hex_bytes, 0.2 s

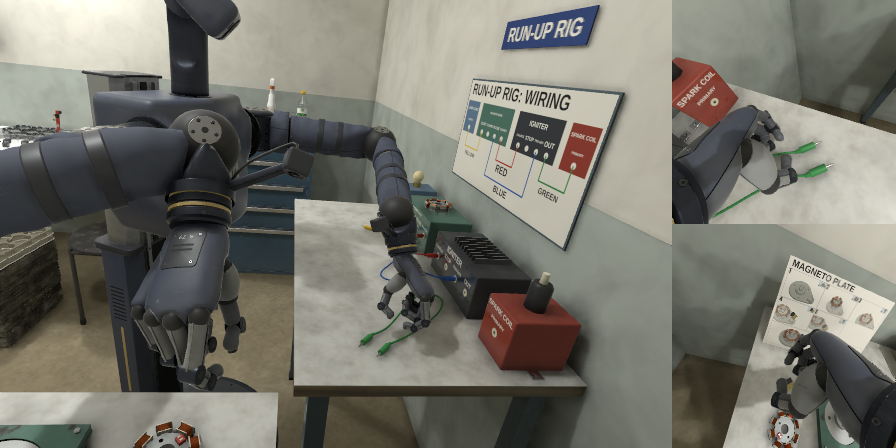R -78 275 284, 25 97 -3, -13 0 -99, 11, tips 17 28 106, 17 66 107, 6 43 74, -10 40 66, -21 39 59. L 165 450 610, -31 93 -22, -79 -13 60, 11, tips 17 -29 107, 17 -66 108, 6 -44 74, -10 -41 66, -21 -40 59. Base. Camera 494, 4 38 92, 99 -11 0

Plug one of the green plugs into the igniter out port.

800800800800800800E1980080080080080080080080080080080080080080080084D7D28C3800800800E1B800800800800800800800800800800800800800800800800800800
